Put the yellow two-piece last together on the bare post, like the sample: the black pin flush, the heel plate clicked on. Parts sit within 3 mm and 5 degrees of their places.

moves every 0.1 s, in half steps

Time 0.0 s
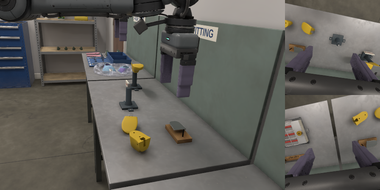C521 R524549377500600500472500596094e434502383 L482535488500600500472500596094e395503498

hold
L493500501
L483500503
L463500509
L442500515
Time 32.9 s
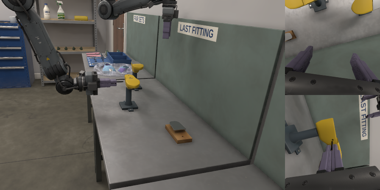C521 R478583490596501528502400496003e401498451 L534535525500600500518500598094e460508568

R508498502501500503500
R506498501500500504500
R508498502
R508500502
R512500503
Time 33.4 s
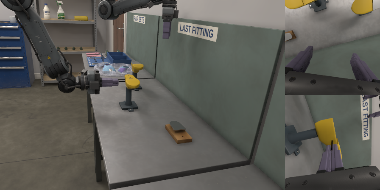C521 R480583490596503528504400496003e401498451 L534535525500600500518500598094e460508568

R510500502
R509500504
R509500504
R510500502
R510502502
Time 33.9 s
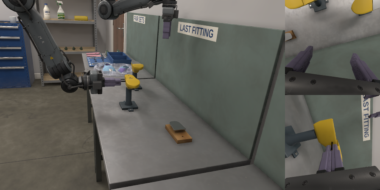C521 R483583491596503528504400496003e402498451 L534535525500600500518500598094e460508568

R510502502
R510500502
R510500502
R510500502
R510500502
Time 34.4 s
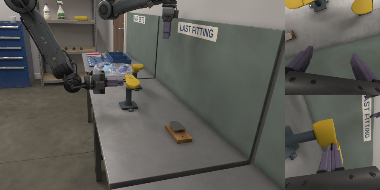C521 R486583492596503528504400496003e403499452 L534535525500600500518500598094e460508568

R508500502
R508500502
R507500503
R505500503
hold
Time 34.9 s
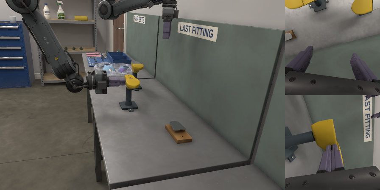C521 R488583492596503528504400496003e404500452 L534535525500600500518500598094e460508568

hold
R500500500500500500510
hold
hold
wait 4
R495500502
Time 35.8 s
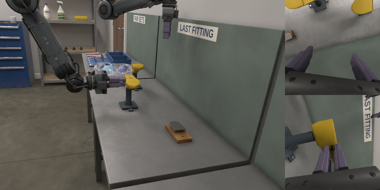C521 R488583492596503528504400496013e404500452 L534535525500600500518500598094e460508568

R489500504
R482500509
R479500512
R484506510
R492510507
